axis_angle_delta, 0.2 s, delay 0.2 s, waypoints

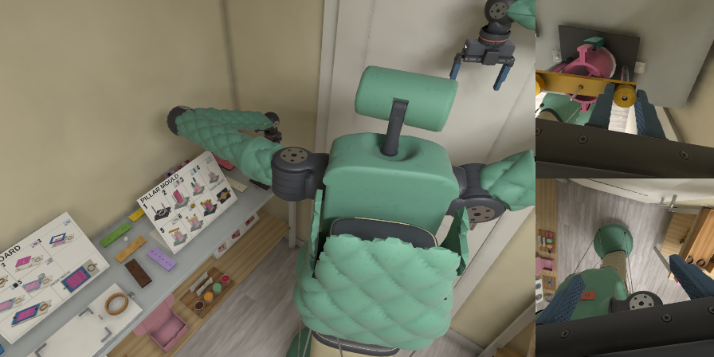R 347 -235 782, 0 0 -100, 0 -100 0, 110. L 715 455 134, -1 0 -100, 85 -53 -1, 27. Base. Camera -651 135 1289, 70 18 -69, 21 -98 -4

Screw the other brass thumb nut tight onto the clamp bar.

right position: 0.1 0.0 0.0; rotation: 0.41 -0.88 -0.22 0.1
left position: 0.1 0.0 0.0; rotation: -0.13 -0.11 -0.99 0.1; gripper: 4.2
base: 0.0 0.0 0.0
